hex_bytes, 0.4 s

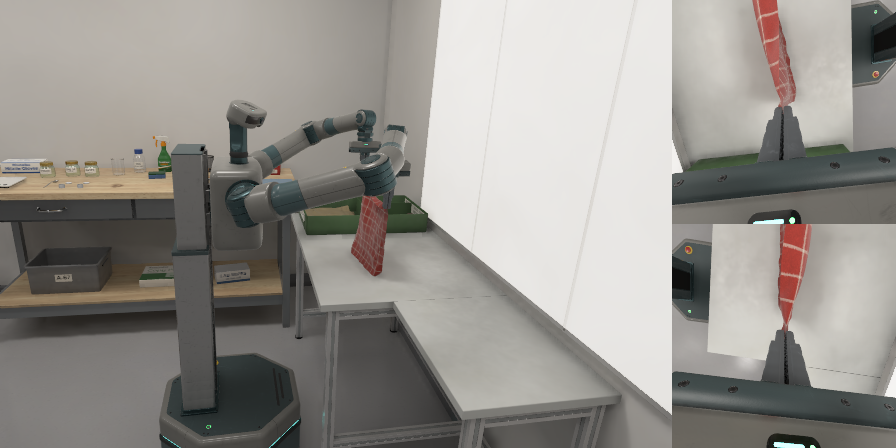R 204 451 1628, -3 99 13, 98 0 20, 2. L 137 430 1924, 2 99 -13, -98 0 -20, 2. Base. Camera 1536, 1 31 95, 100 -4 0

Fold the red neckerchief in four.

83095A826800800800FFF7C86BD82380E80F809FFF800800800
